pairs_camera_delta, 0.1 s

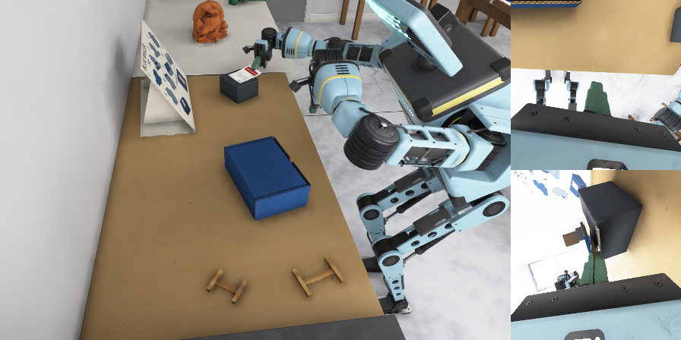R -6 -417 1623, -32 77 -55, 6 59 80, 0. L 184 -195 1258, -6 48 88, -7 -88 48, 0. Base. Camera 841, 3 -75 -66

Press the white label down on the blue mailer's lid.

R: position x=+6 y=-31 z=-19 rotation rx=+5.9 ry=+0.6 rz=-0.4 grip=+1 | L: position x=+1 y=+0 z=+0 grip=+1 | base forward=+0 left=+0 turn_left=+0.0
